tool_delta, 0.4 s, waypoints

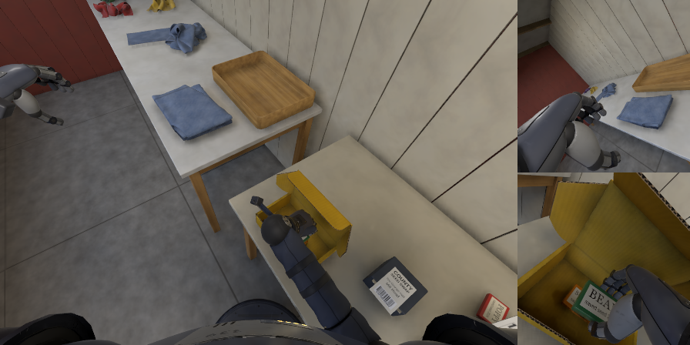R 115 709 271, 0 100 -1, 79 0 62, 51, tips 15 12 124, 21 78 125, 4 78 126, -12 78 122, -28 74 109. L -438 326 415, 4 91 42, -8 42 -90, 63, tips 15 -8 125, 21 -86 125, 4 -86 126, -12 -86 121, -28 -88 109. Base. Head 0 55. Camera 815, 0 82 57, 100 0 0

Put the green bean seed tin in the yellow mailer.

R505520549500501506485t501523496i500488498m500493499r500496499l500500500 L500500500500500500501t500500500i500500500r500500500l500500500
